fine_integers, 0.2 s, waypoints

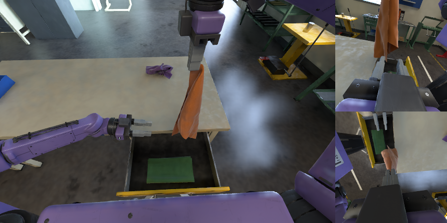R 416 -88 1274, 0 0 -100, 100 7 0, 2. L 381 62 998, -2 -98 -20, -100 2 0, 36. Base. Head -3 54. Camera 123 -4 1475, 58 -3 -81, -5 -100 0
41650,-8809,127355,-21378,-22994,-45,241,38092,6231,99755,13461,-13660,10935,3595,0,0,0,-531,9486

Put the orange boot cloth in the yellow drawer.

41766,-8804,127344,-18635,-25263,-39,0,37584,5869,99527,13360,-13559,11004,3653,-11,0,0,-538,9486
